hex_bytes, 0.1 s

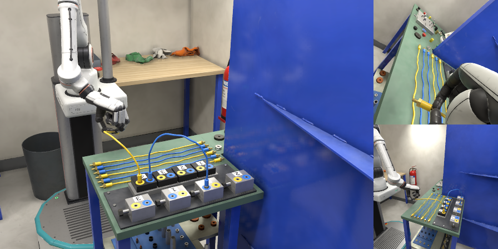R -279 670 1386, 12 98 -17, 99 -12 5, 0, tips 24 55 155, 27 74 157, 9 61 91, -14 58 82, -30 59 74. Base. Camera 787, 1 41 91, 100 -2 0

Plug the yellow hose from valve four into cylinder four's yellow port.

7F09117797A07BF7A7FED80381B7E58097E57E48008037F27F68117FF800800800800800800
